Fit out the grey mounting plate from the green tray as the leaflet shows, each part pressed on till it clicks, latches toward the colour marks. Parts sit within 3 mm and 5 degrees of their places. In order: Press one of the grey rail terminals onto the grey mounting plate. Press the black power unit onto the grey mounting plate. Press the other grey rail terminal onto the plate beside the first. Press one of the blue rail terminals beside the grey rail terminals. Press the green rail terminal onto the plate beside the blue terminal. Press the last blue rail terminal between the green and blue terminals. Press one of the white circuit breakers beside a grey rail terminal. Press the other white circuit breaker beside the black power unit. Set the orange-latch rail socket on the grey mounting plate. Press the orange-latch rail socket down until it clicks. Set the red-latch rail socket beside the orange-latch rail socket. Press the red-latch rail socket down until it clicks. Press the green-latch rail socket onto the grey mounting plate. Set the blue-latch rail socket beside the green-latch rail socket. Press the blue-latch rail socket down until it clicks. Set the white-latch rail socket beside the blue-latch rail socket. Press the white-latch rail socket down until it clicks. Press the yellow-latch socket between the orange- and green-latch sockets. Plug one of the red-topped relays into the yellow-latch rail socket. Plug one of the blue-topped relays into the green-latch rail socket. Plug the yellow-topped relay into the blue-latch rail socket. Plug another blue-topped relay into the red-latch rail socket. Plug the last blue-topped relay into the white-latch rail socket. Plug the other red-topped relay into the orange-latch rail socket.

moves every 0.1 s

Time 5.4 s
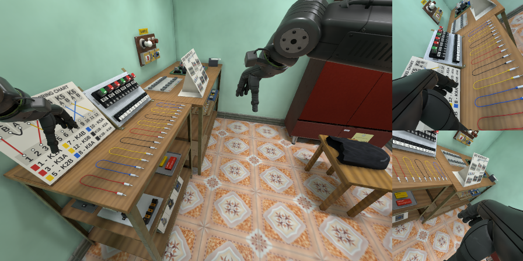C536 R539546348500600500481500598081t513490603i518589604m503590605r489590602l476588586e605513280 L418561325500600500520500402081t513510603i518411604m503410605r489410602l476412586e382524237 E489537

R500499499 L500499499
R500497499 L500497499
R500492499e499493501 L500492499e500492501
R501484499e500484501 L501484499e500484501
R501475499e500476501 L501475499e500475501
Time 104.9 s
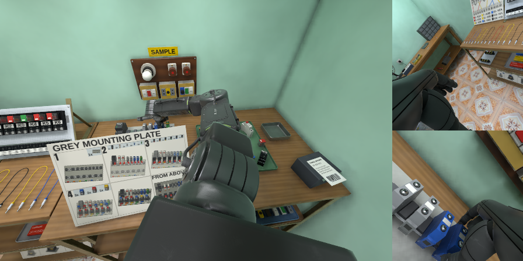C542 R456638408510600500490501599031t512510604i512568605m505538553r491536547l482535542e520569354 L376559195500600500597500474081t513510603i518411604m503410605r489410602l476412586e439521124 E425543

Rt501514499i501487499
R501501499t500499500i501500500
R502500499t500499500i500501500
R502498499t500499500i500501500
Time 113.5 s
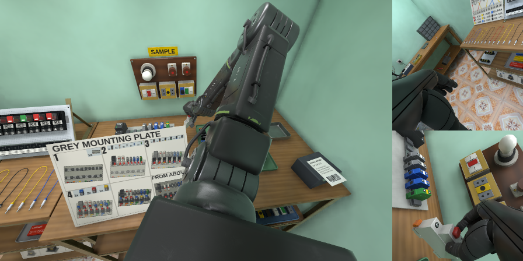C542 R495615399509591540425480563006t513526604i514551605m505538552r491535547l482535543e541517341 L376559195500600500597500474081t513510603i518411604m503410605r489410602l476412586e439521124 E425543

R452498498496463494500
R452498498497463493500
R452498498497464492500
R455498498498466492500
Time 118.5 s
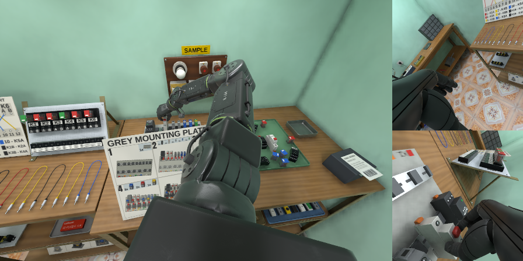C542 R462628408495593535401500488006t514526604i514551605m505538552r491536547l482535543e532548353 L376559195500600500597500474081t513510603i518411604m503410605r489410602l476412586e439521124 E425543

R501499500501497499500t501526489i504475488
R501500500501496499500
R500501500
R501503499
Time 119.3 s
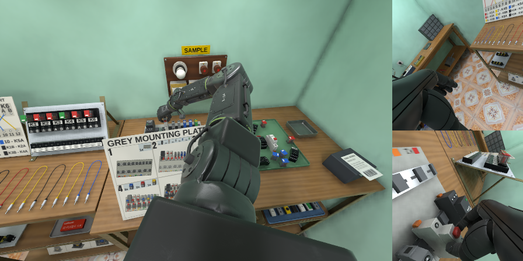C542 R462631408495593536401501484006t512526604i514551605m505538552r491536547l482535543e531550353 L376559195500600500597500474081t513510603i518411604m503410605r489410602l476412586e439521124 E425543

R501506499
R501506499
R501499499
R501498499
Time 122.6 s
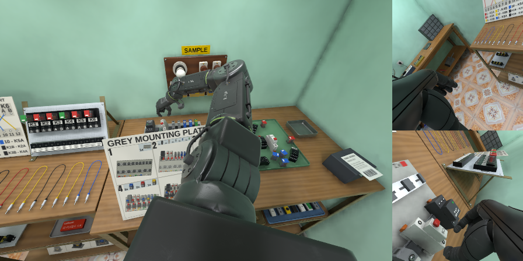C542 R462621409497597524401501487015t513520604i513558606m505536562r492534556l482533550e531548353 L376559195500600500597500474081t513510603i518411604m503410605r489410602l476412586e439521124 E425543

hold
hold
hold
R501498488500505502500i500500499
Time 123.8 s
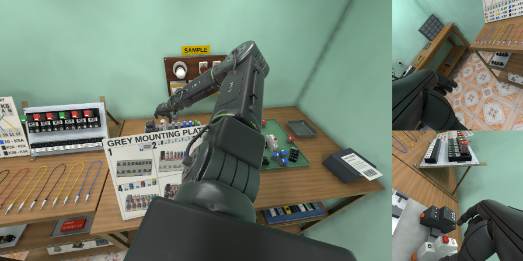C542 R462620399489597521407482531038t513504605i513574605m505536562r492534556l482533550e536536350 L376559195500600500597500474081t513510603i518411604m503410605r489410602l476412586e439521124 E425543

R498499498500526507500
R497500500499527506500
R497501502499527505500
R497502504498527503500e470487503
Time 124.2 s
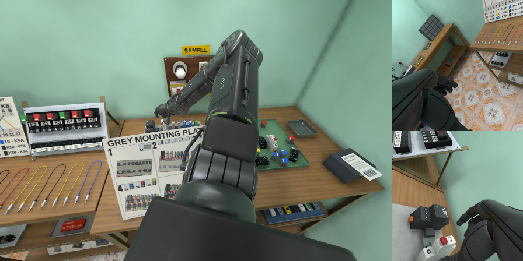C542 R461621399489597523422477558039t513504605i513574605m505536562r492534556l482533550e530530350 L376559195500600500597500474081t513510603i518411604m503410605r489410602l476412586e439521124 E425543

R497502506497527501500
R497503507496527500500
R496504507495526500500
R497504508494525499500
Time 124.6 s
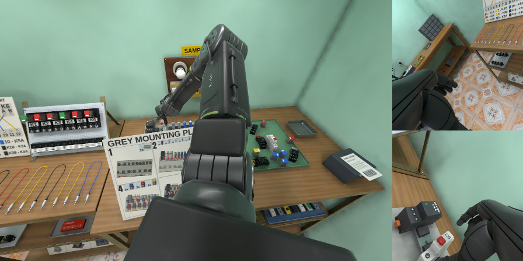C542 R460622402495598521443480579039t513504605i513574605m505536562r492534556l482533550e521527351 L376559195500600500597500474081t513510603i518411604m503410605r489410602l476412586e439521124 E425543

R497504508493524499500
R497503508493523499500
R497503507493522500500e467497498
R497503506493520500500
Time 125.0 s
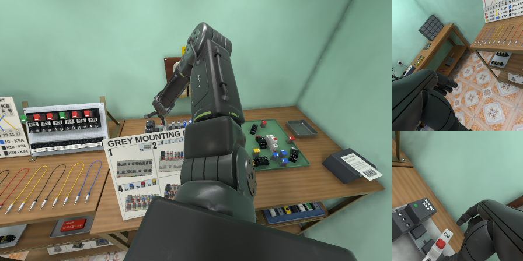C542 R459624405501599514465487593038t513504605i513574605m505536562r492534556l482533550e511526351 L376559195500600500597500474081t513510603i518411604m503410605r489410602l476412586e439521124 E425543

R497503505494517500500
R498501503496512500500
hold
hold
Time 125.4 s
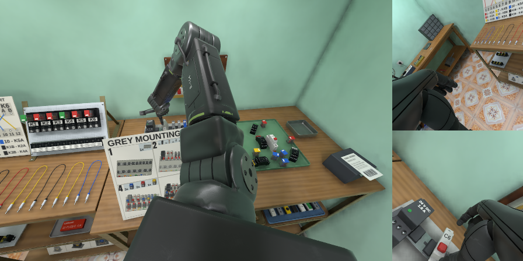C542 R459624406502600509477492597038t513504605i513574605m505536562r492534556l482533550e504525351 L377559195500600500597500474081t513510603i518411604m503410605r489410602l476412586e439521124 E425543

hold
hold
hold
R500505499
R501511499
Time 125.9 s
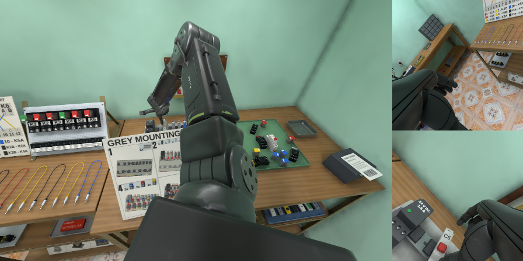C542 R458624406502600509477492597038t513504605i513574605m505536562r492534556l482533550e504526351 L376559195500600500597500474081t513510603i518411604m503410605r489410602l476412586e439521124 E425543

R501516500
R502517500501500500500
R501514500
R501511499
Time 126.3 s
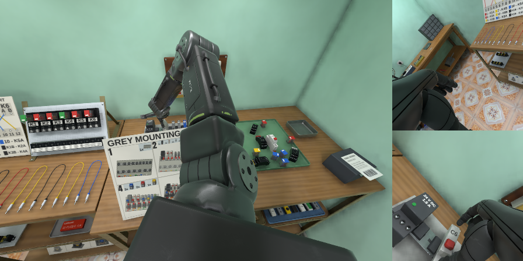C542 R459630406503600509478491597039t513504605i513574605m505536562r492534556l482533550e504531352 L377559195500600500597500474081t513510603i518411604m503410605r489410602l476412586e439521124 E425543

R501506499
R501503499
hold
hold
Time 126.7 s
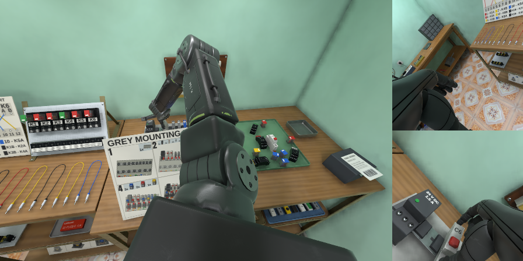C542 R459632406503599510477491597039t513504605i513574605m505536562r492534556l482533550e504532353 L377559195500600500597500474081t513510603i518411604m503410605r489410602l476412586e439521124 E425543

hold
Rt500505500i500495500
hold
Rt500505500
Rt500504500i500495500
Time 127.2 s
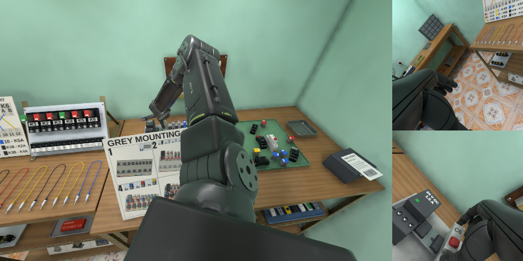C542 R459632406503599510477491597032t513509605i513570605m505536562r492534556l482533550e504533353 L377559195500600500597500474081t513510603i518411604m503410605r489410602l476412586e439521124 E425543

Rt500504500i500495500
Rt500504500i500495500
Rt500504500i500501500
Ri500495500
Rt501514498i502484497m500500498r500500498l500500498
Rt502523495i503474494m500500497
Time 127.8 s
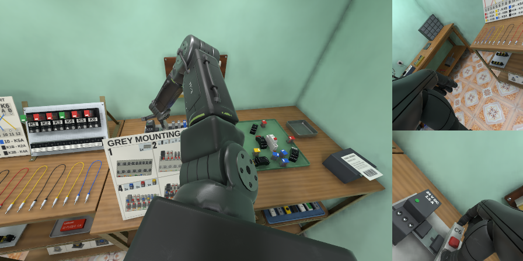C542 R459632406503599510477491597026t513513605i513566606m505536562r492534555l482533550e504533353 L377559195500600500597500474081t513510603i518411604m503410605r489410602l476412586e439521124 E425543

R501498499t502526493i503473492r500500497l501500498
R500497499t502528493i503472492m500500497l501501498
R500494498500500501500m500500497r500500498
R500492499499501502500r500500498l500500498
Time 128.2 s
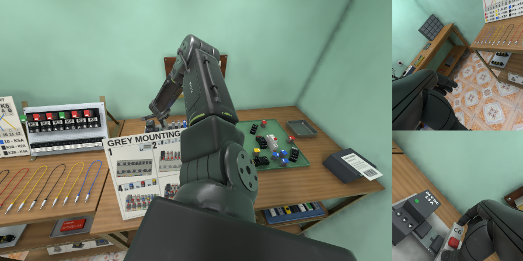C542 R458631406503599510477491597025t513513605i513565605m505536559r492534553l482534547e504532353 L377559195500600500597500474081t513510603i518411604m503410605r489410602l476412586e439521124 E425543

R502489500497502506500t502528492m500500497r500500498l500500498e506493499
R504489501494503510500
R507489502492504513500t503528492m500500497r500500498l500500498
R510493504491504515500
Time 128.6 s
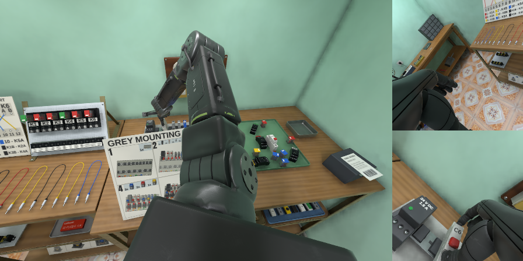C542 R459628406494600505481494598025t512513605i514565605m506536555r492534550l482534545e508530353 L377559195500600500597500474081t513510603i518411604m503410605r489410602l476412586e439521124 E425543

R512495505492504516500
R511498505492504515500m500501499r500501498l500501499
R509499503493504512500
R507500502495503509500
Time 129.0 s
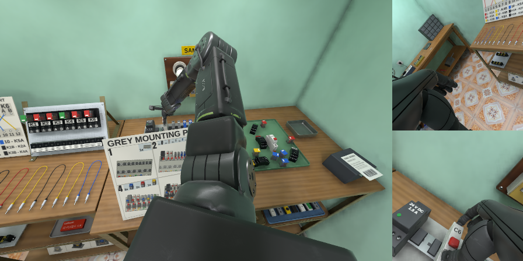C542 R461628408479598497485500599025t513514604i514565605m506537553r492534548l482534543e516531353 L376559195500600500597500474081t513510603i518411604m503410605r489410602l476412586e439521124 E425543

hold
R503499500499501503500
hold
hold
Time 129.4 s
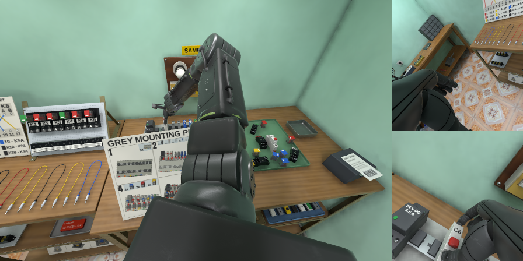C542 R462628408473596494487503599025t513514604i514565605m506537553r492535548l482535543e518532353 L376559195500600500597500474081t513510603i518411604m503410605r489410602l476412586e439521124 E425543

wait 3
R501498498
Rt504527493r500501499
hold
R501498499
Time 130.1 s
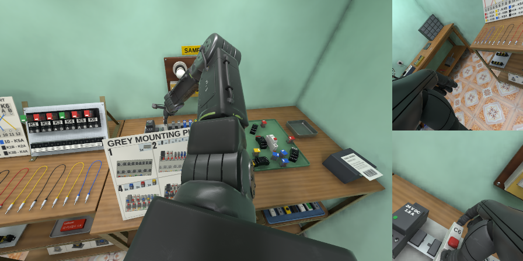C542 R462628408473596494487503599025t514513605i514565605m506537553r492535547l482535543e518532353 L376559195500600500597500474081t513510603i518411604m503410605r489410602l476412586e439521124 E425543

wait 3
R502499499500501500500
R502501499500501499500
R502503499
R501505499
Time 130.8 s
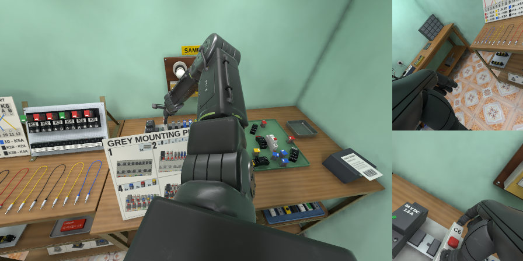C542 R463628408473596494488503599025t514513605i514565605m506537553r492535547l482535543e518532353 L376559195500600500597500474081t513510603i518411604m503410605r489410602l476412586e439521124 E425543

R501506499
R500506499
R501506499
R501506498
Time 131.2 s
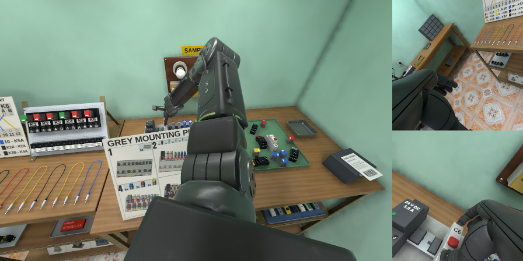C542 R462630408474596494488503599025t514513605i514565605m506537553r492535547l482535543e518535354 L376559195500600500597500474081t513510603i518411604m503410605r489410602l476412586e439521124 E425543

R501506498
R501507498
R501509499
R501510499
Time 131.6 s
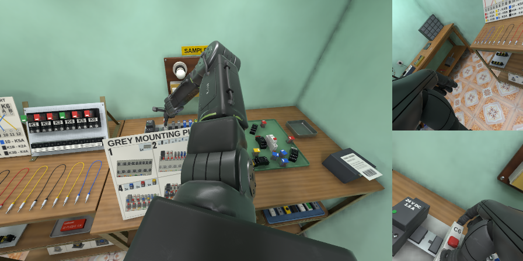C542 R462632409473596495488502599025t514513605i514565605m506537553r492535547l482535543e519537355 L376559195500600500597500474081t513510603i518411604m503410605r489410602l476412586e439521124 E425543

R502512499
R502513499
R502515500
R502516500t500527493r500501500e501513502
